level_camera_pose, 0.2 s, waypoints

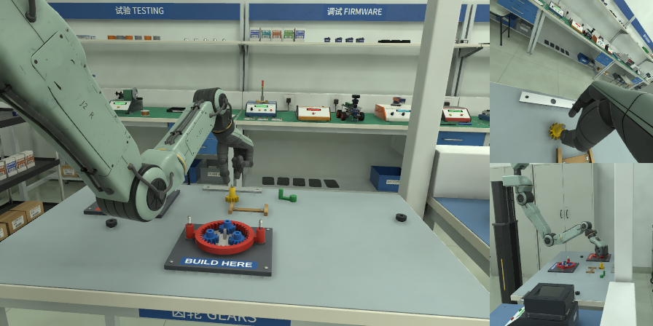R -32 334 982, 0 100 0, 57 0 82, 18, tips 20 30 149, 20 82 150, 8 52 90, -14 49 80. Base. Camera 415, 0 29 96, 100 -2 0
R492584495500600500557500582018t500500500i500500500m500500500r500500500 B500500500

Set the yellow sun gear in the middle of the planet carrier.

R492586495500600500557500582018t500501500r500500499
